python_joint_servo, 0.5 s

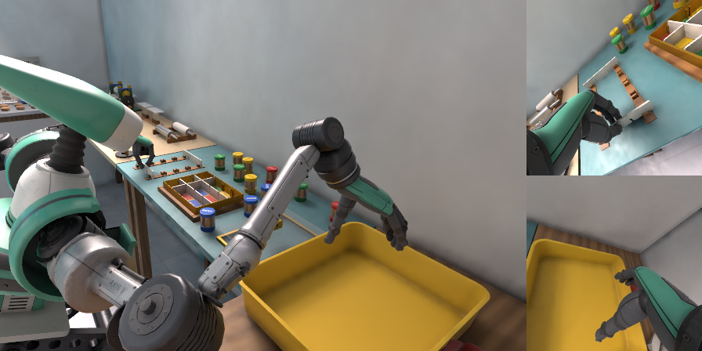R joints 142 80 -87 98 -107 95 -139, 550 -471 189, 0 0 -100, 87 -50 0, 96, tips 15 -12 123, 21 106 124, 4 106 125, -13 107 122, -28 104 102. L joints 125 119 -87 130 84 -69 16, 424 451 33, 0 1 -100, -100 -7 0, 2, tips 15 -39 125, 24 -56 125, 7 -55 126, -10 -41 66, -21 -39 60. Torso joints 78. Base. Camera 81 -819 541, 53 75 -39, 83 -56 4
right.servo_j([2.482, 1.399, -1.520, 1.708, -1.869, 1.662, -2.419])
right.gripper.move(0.096)
right.move_thumb(0.015, -0.012, 0.123)
right.move_index(0.021, 0.106, 0.124)
right.move_middle(0.004, 0.106, 0.125)
right.move_ring(-0.013, 0.107, 0.122)
right.move_little(-0.028, 0.104, 0.102)
left.servo_j([2.179, 2.071, -1.521, 2.269, 1.463, -1.213, 0.282])
left.gripper.move(0.002)
left.move_thumb(0.015, -0.039, 0.125)
left.move_index(0.024, -0.056, 0.125)
left.move_middle(0.007, -0.055, 0.126)
left.move_ring(-0.010, -0.041, 0.066)
left.move_little(-0.021, -0.039, 0.060)
torso.move(0.078)
base.move(0.000, 0.000, 0.000)

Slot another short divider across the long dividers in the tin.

right.servo_j([2.475, 1.402, -1.526, 1.712, -1.871, 1.654, -2.416])
left.servo_j([2.206, 2.058, -1.522, 2.261, 1.467, -1.244, 0.283])
left.gripper.move(0.000)
left.move_thumb(0.016, -0.052, 0.121)
left.move_index(0.023, -0.052, 0.124)
left.move_middle(0.006, -0.048, 0.123)
left.move_ring(-0.010, -0.041, 0.064)
left.move_little(-0.021, -0.039, 0.057)
torso.move(0.080)
